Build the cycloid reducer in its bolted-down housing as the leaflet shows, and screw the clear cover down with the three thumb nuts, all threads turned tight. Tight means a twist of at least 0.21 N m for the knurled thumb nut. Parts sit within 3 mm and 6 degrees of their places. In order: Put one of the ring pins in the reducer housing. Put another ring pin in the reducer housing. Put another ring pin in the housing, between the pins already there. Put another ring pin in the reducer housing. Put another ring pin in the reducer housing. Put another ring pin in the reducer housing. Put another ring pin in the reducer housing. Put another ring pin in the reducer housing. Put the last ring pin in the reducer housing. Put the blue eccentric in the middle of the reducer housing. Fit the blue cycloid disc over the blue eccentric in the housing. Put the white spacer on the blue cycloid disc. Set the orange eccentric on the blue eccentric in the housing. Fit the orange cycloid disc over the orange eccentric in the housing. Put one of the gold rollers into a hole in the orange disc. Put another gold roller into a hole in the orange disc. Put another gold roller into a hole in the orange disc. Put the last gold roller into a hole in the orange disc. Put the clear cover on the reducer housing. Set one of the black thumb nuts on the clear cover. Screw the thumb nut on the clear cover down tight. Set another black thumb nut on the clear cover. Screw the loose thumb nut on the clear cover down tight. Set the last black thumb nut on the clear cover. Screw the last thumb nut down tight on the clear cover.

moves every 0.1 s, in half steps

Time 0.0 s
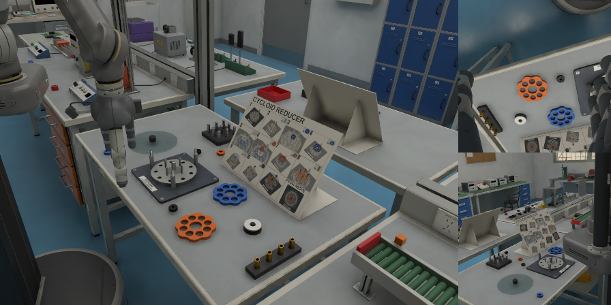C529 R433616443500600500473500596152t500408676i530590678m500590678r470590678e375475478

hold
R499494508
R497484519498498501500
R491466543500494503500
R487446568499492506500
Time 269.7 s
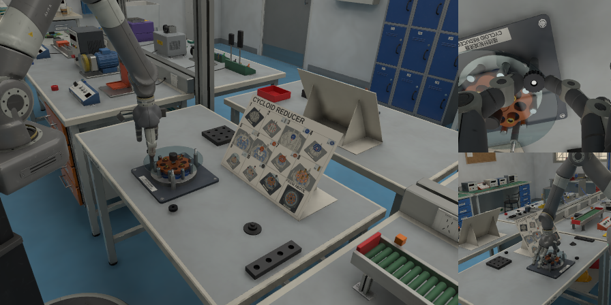C529 R431659537500600500479500598024t500474675i530601674m500522677r470598675e393505504

R500500500500610500500i500499500
R500500500500612500500t500508498i500497501m500488496r500499500
R500498500500612500500i500496501m500489497r500498501
R500498500500610500500i500496502
R500500500498602501500t500504499i500500501m500495498r500499500
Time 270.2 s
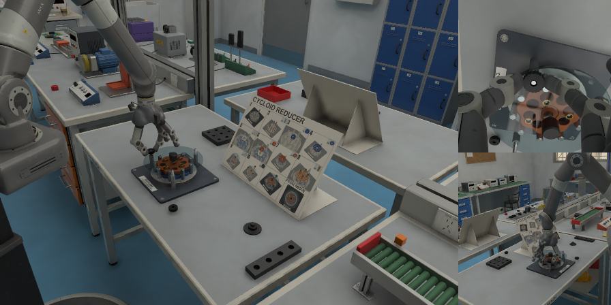C529 R431659537500600500576500565024t500474675i530596676m500522678r470596676e383508511

R502500499498590501500t500500499i500503499m500500499r500501499e462518529
R500500500499544498500t500498500m500501500
R500500500500478497500t500497500m500502500
R500500500500426500500m500502500
R502500499500400500500
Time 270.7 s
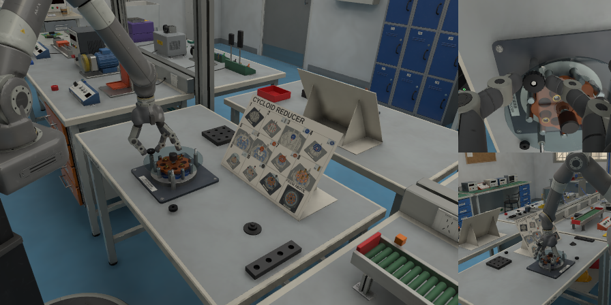C529 R431659537500600500584500555029t500472675i530599675m500524677r470597675e380509513

R500500500500390500500
R497498500500388500500i500506497m500502500r500507497
R500498500500388500500i500515491r500517491
R500500500500390500500i500516490m500502500r500520488
R500500500500390500500i500515490r500515489e531494478
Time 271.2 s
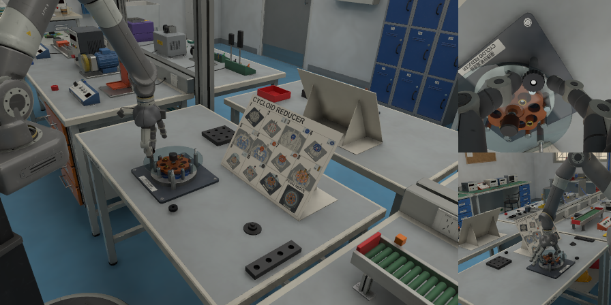C529 R431659537500600500492500600032t500471675i530611668m500526677r470611668e392505504

R499500498500390500500i500512491m500501501r500511492
R497500500498390501500i500509493m500501501r500508493
R500500500500388500500t500499500r500506495
R502500499500388500500t500500501i500503497m500499500
R499500498500390500500t500503499i500501499m500493498r500500501
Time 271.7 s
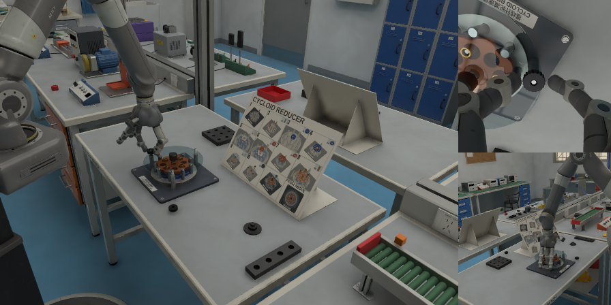C529 R431659537501600500409501540034t500470676i530623659m500528678r470624658e401504498

R499500498500398500500t500503500i500502498m500496500r500501499
R500500500500412500500t500503499i500502498m500496499r500499500e523500481
R500500500t500506498i500499500m500491497r500497502
R500500500500522500500t500510497i500495504m500485494r500495504
R500500500500574500500t500510497i500493506m500485495r500494504
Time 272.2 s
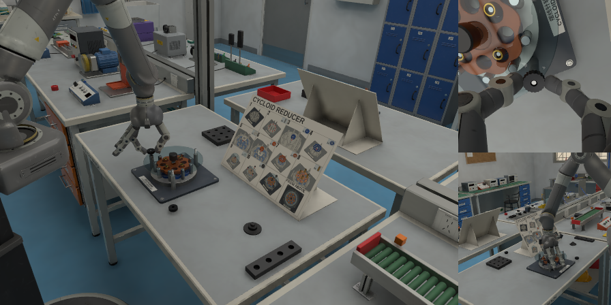C529 R430659537501600500401501490025t500474675i530617663m500522677r470616664e405504494

R500498500500600500500t500510497i500494505r500495504
R500498500500612500500i500495503r500497502
R501498502500612500500i500496503m500485495r500499501e462502529
R501500502500612500500i500498501
R500500500500612500500i500501499r500497502
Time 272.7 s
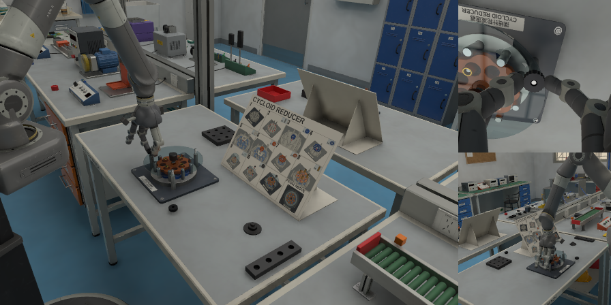C529 R431659537500600500440500580024t500475675i530608671m500521677r470610669e396505501

R500498500500610500500m500486495r500498501
R500500500500610500500i500497502
R500500500500610500500i500495503m500487496r500498501e460510530
R500498500500610500500t500509498r500496502
R498500501500610500500i500498501
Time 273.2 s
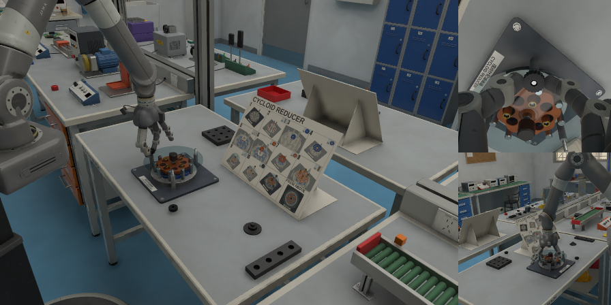C529 R431659537500600500542500591024t500475675i530604673m500522677r470606671e386507508

R500500500500612500500i500498501r500496502
R500500500500604500500t500504499i500499500m500494498r500499500
R498500501500588500500t500500499i500501500m500499500r500503499
R500500500500560500500t500498500m500501500
R500500500500528500500t500497500m500502500r500502499
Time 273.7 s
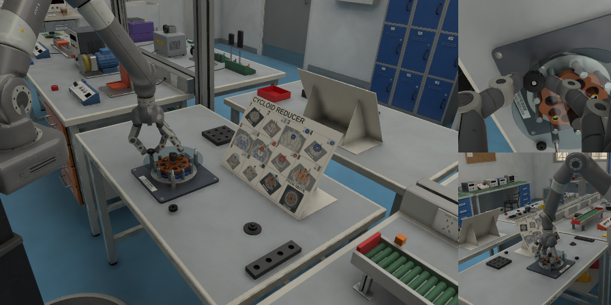C529 R431659537500600500597500526027t500473675i530605672m500523678r470606671e378510514

hold
hold
Rm500501500
Rt500501500
R500500500500494500500i500502498m500502500r500502498
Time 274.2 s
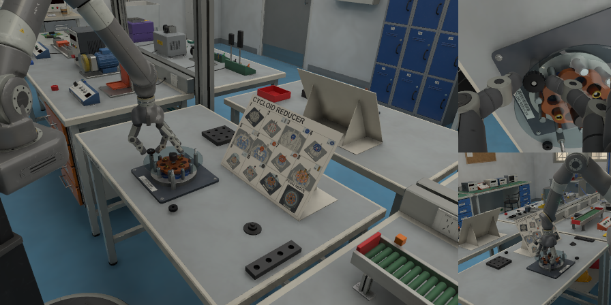C529 R431659537500600500597500524030t500471675i530604673m500525678r470606671e377510515

R500500500500466500500t500499500i500505496m500502500r500510493
R500500500500434500500i500514490m500502500r500514490
R502500499500410500500m500502500r500514489e528490480
R500500500500396500500i500512491r500510492
R498500501500390500500i500512490r500506495
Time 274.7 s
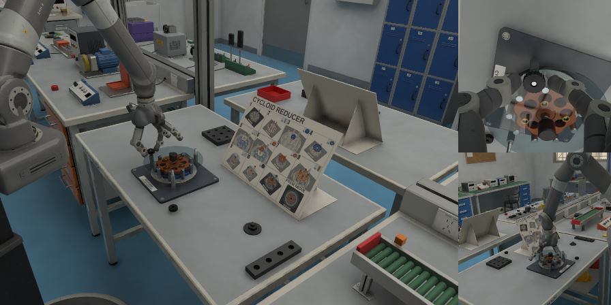C529 R431659537500600500554500584034t500470675i530614666m500527678r470622659e384508510

R500498500500388500500i500510491
R500500500500388500500i500510491r500501499
R500500500500390500500i500507494r500501499
R499500498500390500500i500503497
R499498498500390500500i500504497
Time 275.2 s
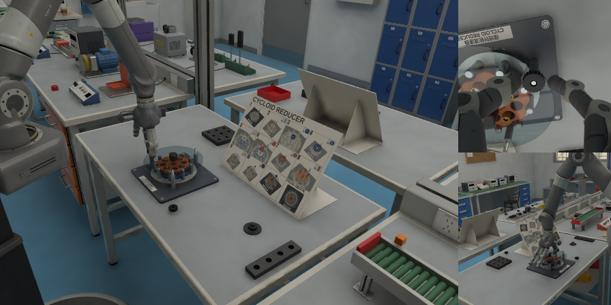C529 R430659537500600500451500587034t500470675i530622660m500528678r470624657e395505502

R500498500500390500500i500503497e528496478
R500500500500390500500t500503500m500497500
R499500498500390500500t500504500m500496500
R500500497500392500500m500496500
R502500499500404500500i500499501m500497499r500499501
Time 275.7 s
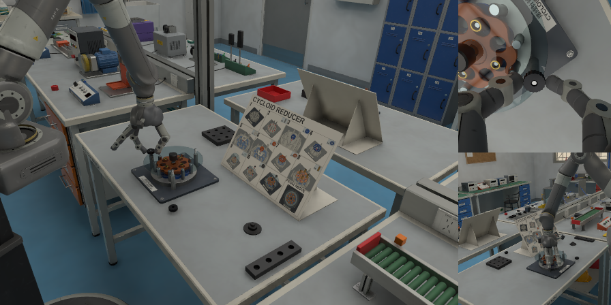C529 R431659536501600500400501501028t500473676i530625657m500524678r470624657e403504495

R500500500500428500500t500506498i500494505m500490497r500494505
R498500501500490500500t500510497i500493506m500484495r500493506
R498500501500554500500t500511497i500492506m500484495r500492506
R498500501500594500500t500511497i500492506r500492506e468498525
R500500500500610500500t500510497i500492506r500492506
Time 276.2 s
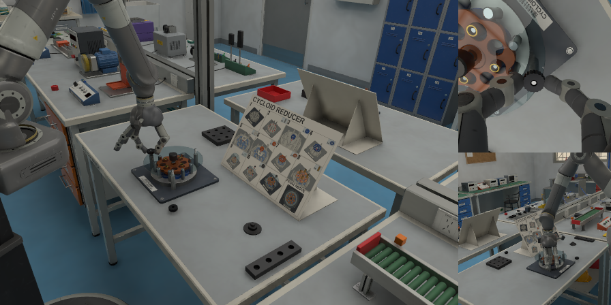C529 R430659537501600500404501529024t500474675i530615665m500522677r470614665e403504496

R500500500500616500500t500509497i500492505m500488496r500492505
R500500500500616500500i500492505m500489497r500492505
R501500502500614500500t500508498i500492505m500490497r500492505e462504529
R501500502500614500500t500507498i500492505r500492505
R500500500500614500500i500492505m500491497r500492505
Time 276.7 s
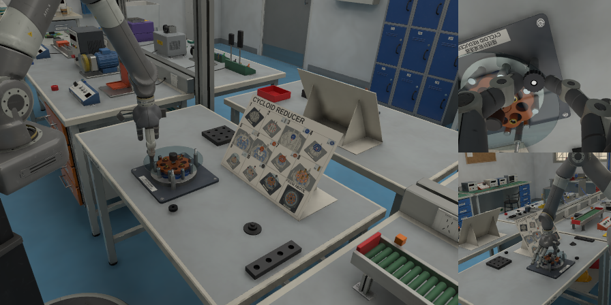C529 R431659537500600500484500599025t500474676i530603673m500522677r470602673e393505504

R500500500500614500500i500493504r500493503
R500500500500614500500t500506498m500492497
R500500500500612500500t500505499i500498501m500494499r500499500e457514533
R500500500500600500500t500502500i500501499m500498500r500502499
R500500500500576500500t500499500i500503499m500501500r500503499
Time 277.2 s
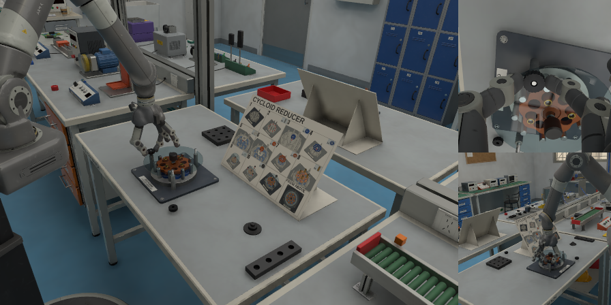C529 R431659537500600500576500565026t500474676i530598675m500523678r470598675e383508511

R502500499500512500500t500498500m500502500
R502500499500446500500t500497500m500503500
R500500500500408500500
R498500501500390500500i500499500
R500500500500384500500i500509494m500502500r500510494
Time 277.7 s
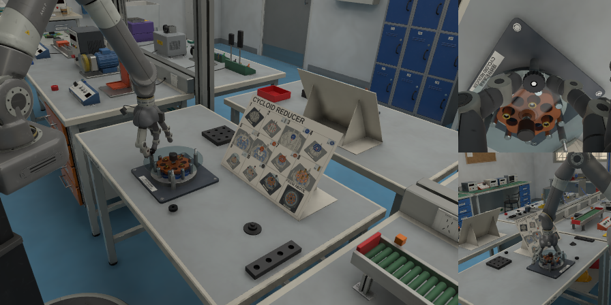C529 R430659537500600500520500598031t500471676i530600675m500526678r470600674e388506508

R500498500500384500500i500515490r500515491
R500500500500386500500t500499500i500514491r500515491
R500500500500386500500i500513490r500513491e530496477
R499500498500386500500i500510492r500509493
R499500498500386500500t500504500i500509492m500496500r500508493
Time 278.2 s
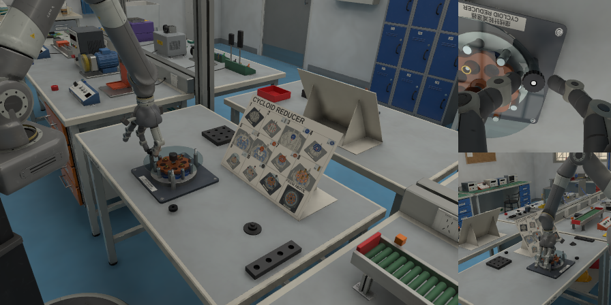C529 R430659537500600500421501562034t500470676i530620660m500527678r470620661e397504500

R500500500500386500500t500503499i500505496m500496499r500505495
R500500500500388500500t500503500i500503497m500497500
R500500500500400500500t500503499i500501500m500495499
R499500498500420500500t500507498i500495504m500489497r500499500
R499500498501454502500t500511496i500493506m500484494r500497503
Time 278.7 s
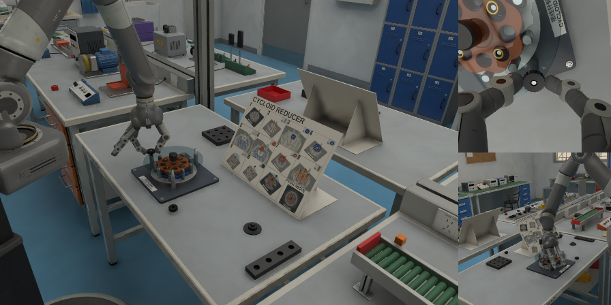C529 R430659537501600500403501475025t500474675i530622659m500522677r470617663e406504494

Rt500510497i500493506m500486495r500495504
R500498500500500500500i500492506r500495504
R500498500i500492506m500489497r500494504
R500498500500506500500t500508498i500492505
R500498500500534500500i500492505m500490497r500496503e485498513
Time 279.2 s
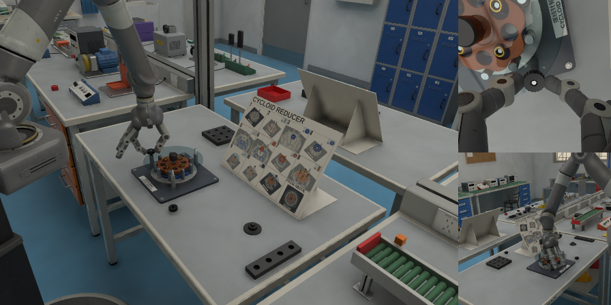C529 R430659537500600500402500478024t500475675i530610668m500522678r470610669e407504493

R500500500500568500500t500507498i500492505m500490497r500494503
R500500500500594500500t500506498i500492505m500492497r500495503
R500498500500610500500t500505499i500492505m500493498r500497501
R500498500500614500500i500493504m500494498r500496502
R500500500500614500500t500504499i500496502e460502530
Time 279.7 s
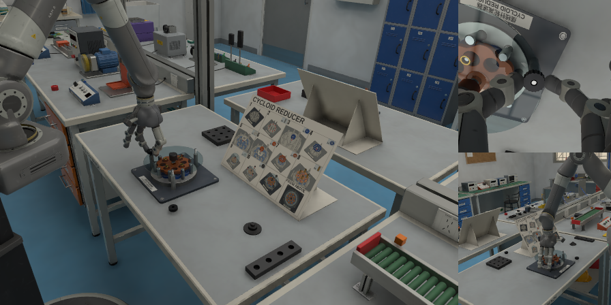C529 R431659537500600500426500568025t500474676i530599675m500522678r470603673e400504499

R501500502500614500500i500499500m500495498r500496502
R501498502499614498500i500502499r500498501
R500498500498614501500t500503499i500504498m500496499r500500499
R500500500500616500500t500504499i500504497r500502498
R500500500500614500500i500503498m500495499
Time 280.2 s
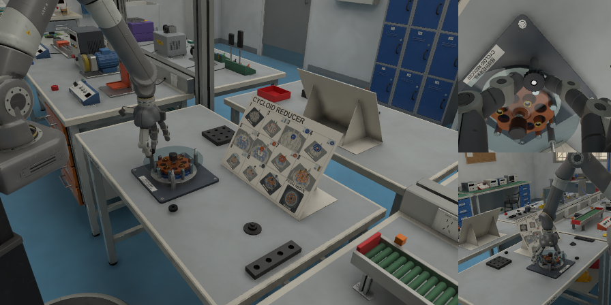C529 R431659537500600500528500596025t500474676i530601673m500522678r470601673e389506507

R500498500500612500500t500503499i500501499m500496499r500501500
R501498502500600500500t500501500i500499501m500499500r500499501e461514528
R500500500500574500500t500499500m500501500
R500500500500510500500t500498500m500502500
R500500500500448500500t500497500m500503500
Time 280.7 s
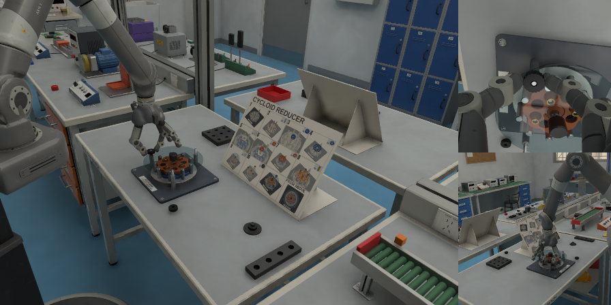C529 R431659537500600500573500569028t500472676i530601673m500524678r470601673e382508512

R502500499500408500500
R500498500500390500500
R500498500500384500500i500511493m500502500r500511493
R500500500500384500500i500516490r500516490
R499500498500386500500i500516489r500518488
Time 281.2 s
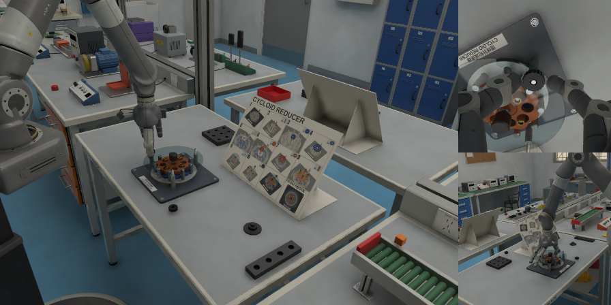C529 R431659537500600500476500597033t500470676i530613667m500527678r470613666e392505504

R499500498500386500500i500513490m500501500r500513490e528496478
R500500500500386500500i500509493r500508493
R498500501500386500500t500504500i500507494m500496500r500505495
R500500500500386500500t500503499i500502498m500495499r500502498
R500500497500388500500t500504500i500501499m500497500r500502499
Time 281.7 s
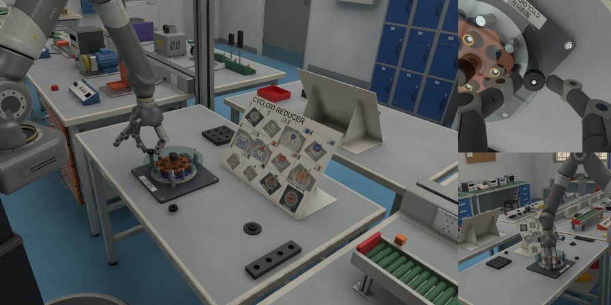C529 R431659537501600500402501522028t500473676i530623658m500524678r470624657e401504497

R499500498500402500500t500504499i500500501m500495499r500501500
R500500500500426500500t500508498i500495504m500489497r500496503
R500500500500488500500t500511496i500493506m500484494r500493506
R500500500501552502500t500509497i500490508m500487495r500493506
R498500501500592500500t500508498i500493505m500489497r500492506e470498523
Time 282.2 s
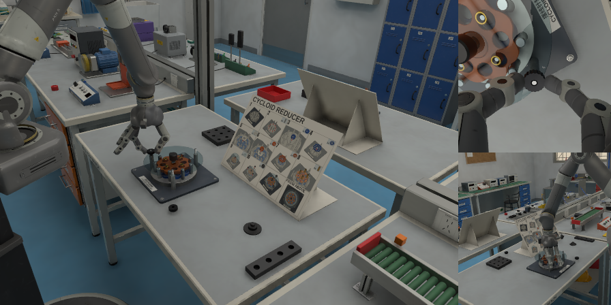C529 R431659537500600500400500508024t500475675i530612667m500522677r470618662e405504494

R498498501500610500500t500507498i500495503m500491497r500492506
R500498500500616500500t500506499i500498501m500492498r500492506
R501500502500616500500m500493498r500492505
R501500502500616500500t500505499m500494498r500492505e459504531
R498500501500614500500t500504499i500507495m500495499r500493504
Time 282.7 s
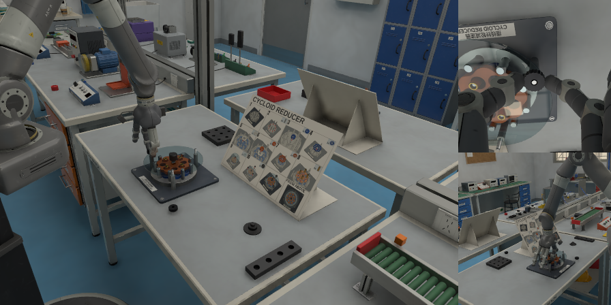C529 R431659537500600500463500593025t500474676i530603673m500522678r470606671e395505502

R500500500500614500500t500503499i500509494m500497499
R501500502500614500500t500503499i500511492m500498499r500502499
R501500502500614500500t500502499i500512492m500498499r500506496
R500500500500612500500i500506496m500499500
R500500500500600500500t500501500i500501500r500499500
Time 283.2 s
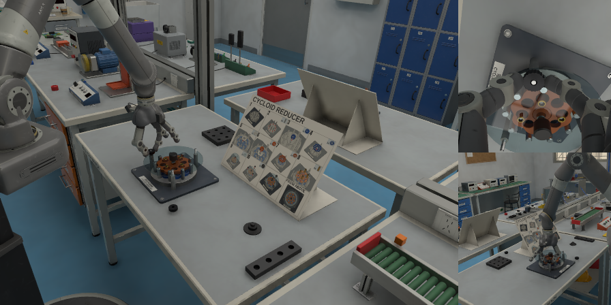C529 R431659537500600500565500576026t500474676i530612667m500523678r470609669e385507509

R500500500500582500500t500499500i500495503m500501500r500495503e464514525
R501500502500546500500t500498500m500502500
Rt500497500i500495503m500504500
Rt500497500i500496503
R500500497
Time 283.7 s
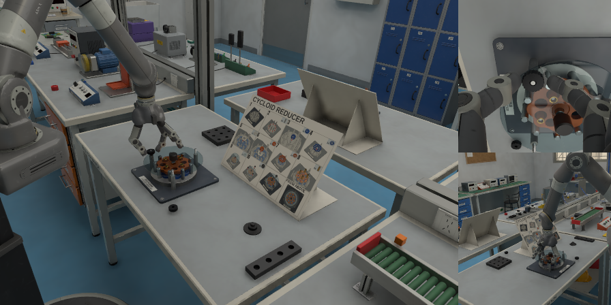C529 R431659537500600500584500554033t500470676i530605672m500527678r470604672e380509512

Ri500501499r500503499
R500500500500500500500i500511492r500512493
R500500500500482500500i500516488r500515490
R500500500500448500500
R500500500500418500500t500501500i500510493r500508493
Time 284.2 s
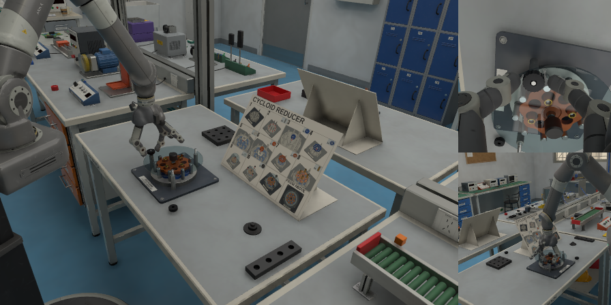C529 R431659537500600500566500575035t500469676i530615665m500527678r470618663e383508511

R500500500500398500500r500507494
R500500500500388500500i500505496
R499498498500386500500i500507494
R500498500500386500500r500501499
R500500500500386500500
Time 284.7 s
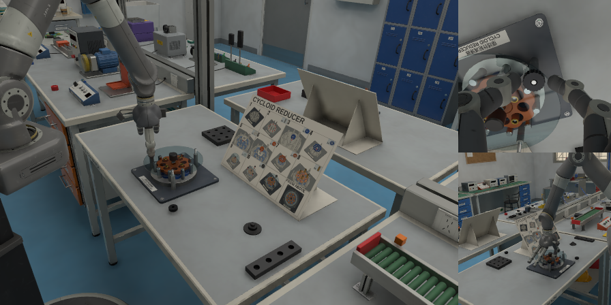C529 R431659537500600500465500594034t500470676i530624658m500527678r470624657e393505503

R500500500500386500500e529496479
R499500498500386500500
R497500500500386500500t500502499m500498499
R499500498500386500500t500506498i500499501m500492498r500497502
R502500499500394500500t500502499i500500499m500498499r500500499
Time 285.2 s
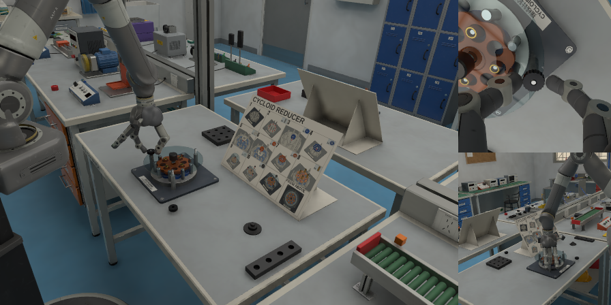C529 R430659537501600500401501511027t500473675i530624657m500523677r470623658e402504497

R502500499500408500500t500505499i500498501m500493499r500498502
Rt500508498i500495504m500489497r500495504
R500500500500520500500t500511497i500494505m500484495r500492506
R498500501500568500500t500509497i500494505r500492506
R498500501500594500500t500510497i500495504m500485495r500492506e469498522
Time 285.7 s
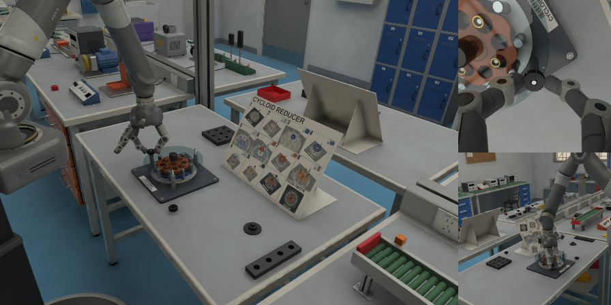C529 R430659537501600500401501514024t500475675i530613667m500522677r470615664e404504495

R500500500500604500500i500496503m500486495r500492505
R501500502500606500500t500509498i500496503m500487496r500492505
R501500502500604500500m500488496r500492505
R500500500500604500500t500508498m500489497r500492504e464502525
R500500500500604500500m500490497r500492504
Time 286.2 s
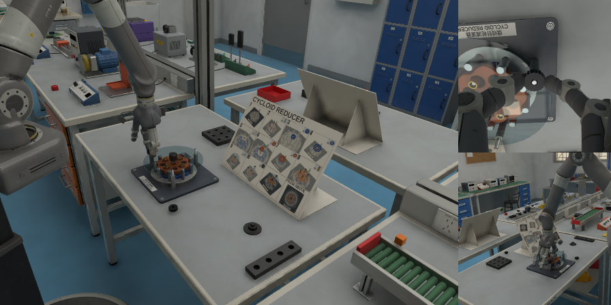C529 R431659537500600500460500591024t500475676i530609670m500522677r470603672e395505502

R501500502500602500500t500506498m500491497r500493504
R501500502500602500500m500492497
R501500502500604500500t500505499m500493498r500496503
R500500500500604500500r500496502e460510530
R500500500500602500500
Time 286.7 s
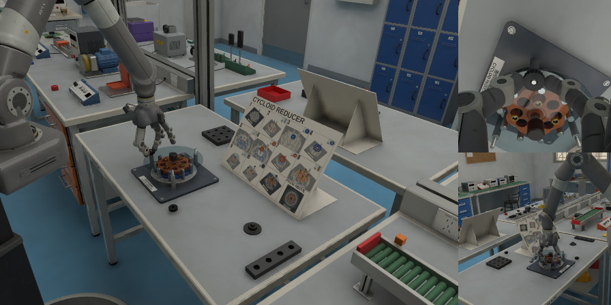C529 R431659537500600500555500583025t500474676i530609670m500522677r470596676e386507509

R500500500500596500500t500503499m500497499r500499500
R500500500500584500500t500500499m500499500r500502499
R500500500500542500500t500498500m500501500r500503499
R500500500499478498500t500497500m500503500
R500500500500430500500
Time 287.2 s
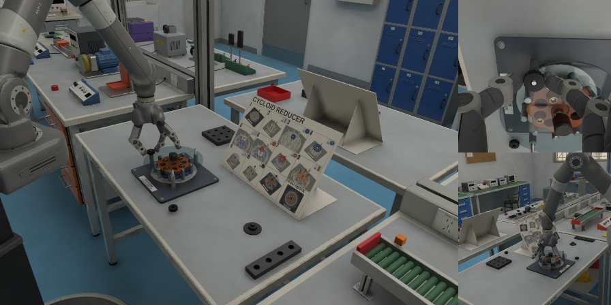C529 R431659537500600499578500563029t500472676i530609670m500524678r470598675e381508512

R500500500500406500500
R500500500500398500500i500508494m500502500r500513493
R500500500500396500500t500499500i500507495m500502500r500517490
R500500500500396500500i500507494r500516490
R500498500500396500500i500508494r500513490e528494478
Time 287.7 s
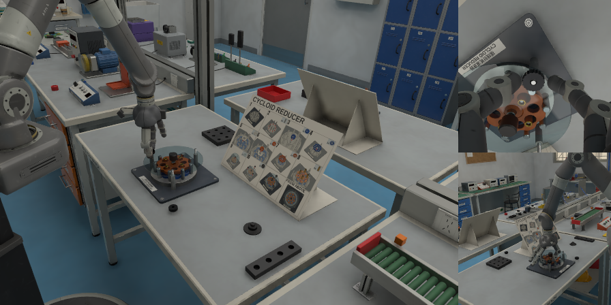C529 R431659537500600499491501600033t500471676i530615665m500527678r470614666e391505505

R499500498500396500500i500505496r500511491
R499500498500396500500i500507495r500508493
R500500500500398500500i500505496r500505496
R500500500500398500500i500505496
R499500498500396500500t500501500i500505496m500499500
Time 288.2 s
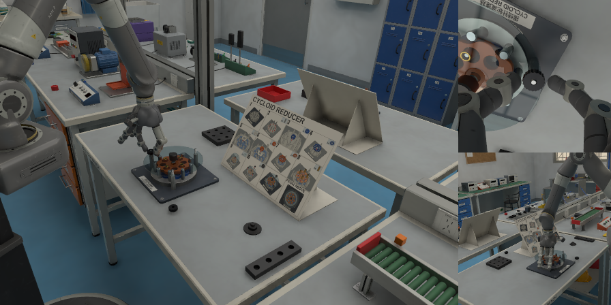C529 R430659537501600500411501546034t500470676i530622660m500527678r470625657e399504499

R499498498500396500500t500504499i500502498m500494499r500498502e528498478
R502500499500404500500t500503500i500502498m500497500r500500499
R500500500500418500500t500503499i500501499m500497499r500499500
R500500500501444502500t500507498i500496503m500491497r500497502
R500500500501474502500t500511497i500493506m500484495r500496504
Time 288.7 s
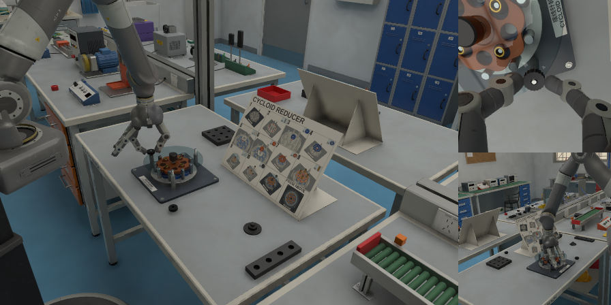C529 R430659537500600501404500474025t500474675i530622659m500522677r470618663e407504493

Rt500511497i500492506r500494504
Ri500492506r500494504
Rt500510497i500492506r500493505
R499500498500518500500t500517494i500492505m500476490r500492505
R499500498500548500500t500526489i500492505m500463481r500493505
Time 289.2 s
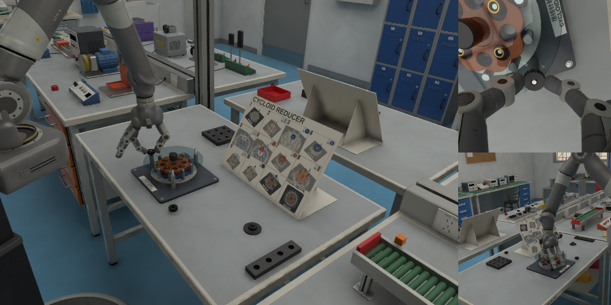C529 R430659537500600501401500483023t500476675i530609669m500521677r470608670e407504493

R500500500500568500500t500526489i500492505m500462481r500494503
R500500500498574501500t500527488i500492505m500462480r500495503e472500522
R500502500498574501500i500492505
R500502500500574500500i500494503r500495502
R498500501500572500500
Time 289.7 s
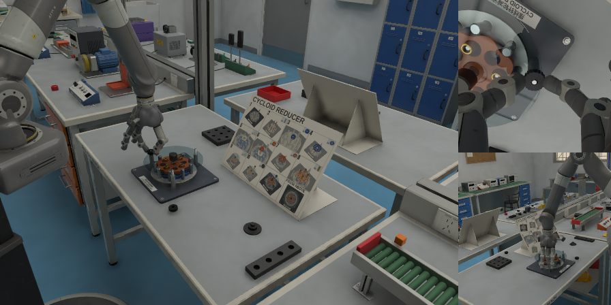C529 R431659537500600500414500551021t500476675i530598675m500521677r470600674e400504498

R498500501500572500500
R498502501500572500500i500497501r500496502
R498500501500572500500
R498500501500574500500
R498502501500574500500
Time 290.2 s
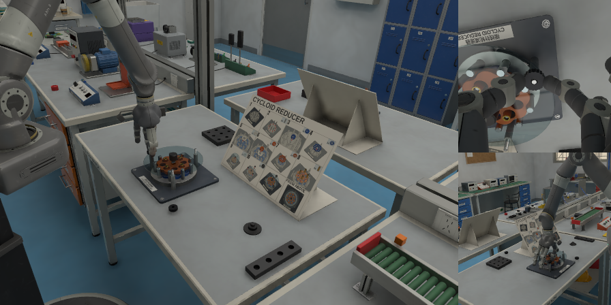C529 R431659537501600500467500595021t500476675i530595676m500521677r470595676e394504502

R498502501500574500500
R500504500500574500500
R500506500500556500500t500524490m500465483e482510520
R502512496498528501500t500516493m500472486
Rm500471485
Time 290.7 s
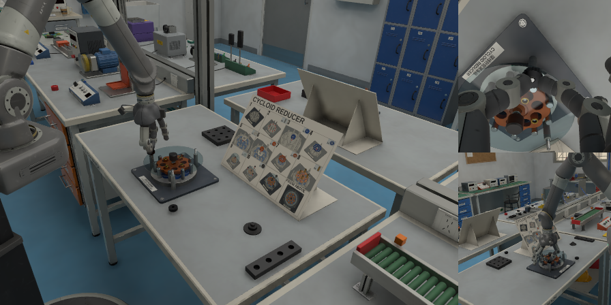C529 R431658537501600500514500599007t500484672i530595676m500514674r470595676e388505506

Rt500517492m500470484
hold
R500500500500500500500
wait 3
R500500500
hold
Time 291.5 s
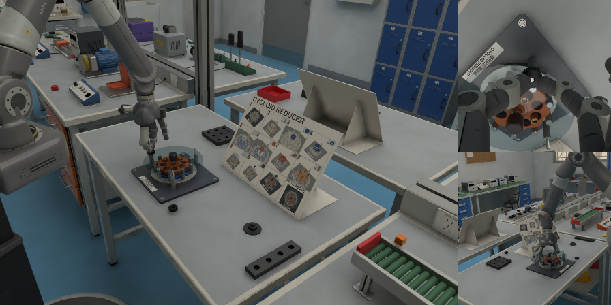C529 R431657538501600500514500599007t500483672i530595676m500514674r470595676e388505506

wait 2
Rt500518492m500471484
Rt500510496i500509496m500481491r500509495
Rt500496501i500520489m500501500r500520488
Rt500487503i500522486m500513503r500521488
Rt500485504i500520486m500516504r500516489
Rt500484504i500513490r500513490
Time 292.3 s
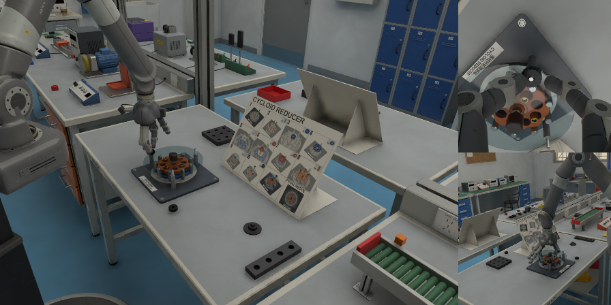C529 R431657538501600500514500599028t500474675i530620661m500526678r470617663e388505506

Rt500486503m500506501r500505495
Rt500495501m500501500r500505496
R500500500500494500500t500501500r500504496
R500506497500472500500i500501499
R499512496500450500500t500503499
